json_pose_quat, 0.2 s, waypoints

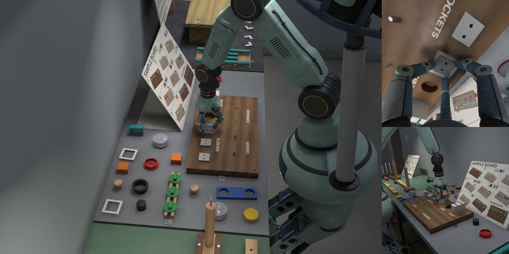R 341 -167 808, 0 0 -100, 100 -1 0, 44, tips 0 -30 147, 26 15 147, -26 15 147. Base. Camera 263 1241 1982, 8 -76 -64, -99 -10 0
{"arm": {"position": [0.341, -0.167, 0.808], "rotation": [0.000, -0.710, -0.704, 0.002], "gripper": 0.044, "thumb": [0.000, -0.030, 0.147], "index": [0.026, 0.015, 0.147], "middle": [-0.026, 0.015, 0.147]}, "base": [0.000, 0.000, 0.000]}

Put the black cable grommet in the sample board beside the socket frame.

{"arm": {"position": [0.346, -0.157, 0.825], "rotation": [0.000, -0.707, -0.707, 0.002], "gripper": 0.078, "thumb": [0.000, -0.048, 0.147], "index": [0.042, 0.024, 0.147], "middle": [-0.042, 0.024, 0.147]}}
